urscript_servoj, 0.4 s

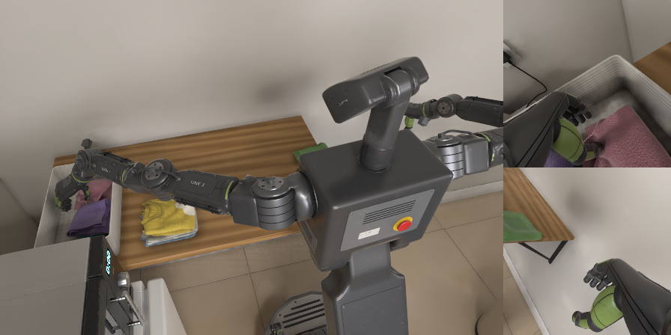R joints 58 99 -75 117 95 -23 -11, 417 -386 1001, 21 10 -97, 89 40 23, 53, tips 15 13 125, 21 81 125, 4 80 125, -12 81 122, -28 83 110. L joints 72 49 -60 11 42 -53 63, 502 757 935, 12 2 -99, -2 -100 -2, 42, tips 15 -16 124, 21 -73 125, 4 -73 125, -12 -73 122, -27 -76 109. Torso joints 478. Base. Camera -444 397 1863, 68 -19 -71, -29 -96 -3
servoj([1.0062, 1.7211, -1.3092, 2.0456, 1.6626, -0.3982, -0.1937]) # right
rq_move(114) # right
set_thumb([0.015, 0.013, 0.125]) # right
set_index([0.021, 0.081, 0.125]) # right
set_middle([0.004, 0.080, 0.125]) # right
set_ring([-0.012, 0.081, 0.122]) # right
set_little([-0.028, 0.083, 0.110]) # right
servoj([1.2488, 0.8573, -1.0400, 0.1838, 0.7321, -0.9294, 1.0951]) # left
rq_move(143) # left
set_thumb([0.015, -0.016, 0.124]) # left
set_index([0.021, -0.073, 0.125]) # left
set_middle([0.004, -0.073, 0.125]) # left
set_ring([-0.012, -0.073, 0.122]) # left
set_little([-0.027, -0.076, 0.109]) # left
set_torso([0.478])
set_base([0.000, 0.000, 0.0000])

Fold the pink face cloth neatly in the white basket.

servoj([1.0062, 1.7221, -1.3093, 2.0465, 1.6630, -0.3978, -0.1940]) # right
rq_move(115) # right
set_ring([-0.013, 0.080, 0.122]) # right
servoj([1.1992, 0.9578, -1.0339, 0.4001, 0.7346, -1.0028, 1.1443]) # left
rq_move(146) # left
set_thumb([0.015, -0.017, 0.125]) # left
set_index([0.021, -0.074, 0.125]) # left
set_ring([-0.013, -0.074, 0.122]) # left
set_base([0.000, 0.000, 0.0001])
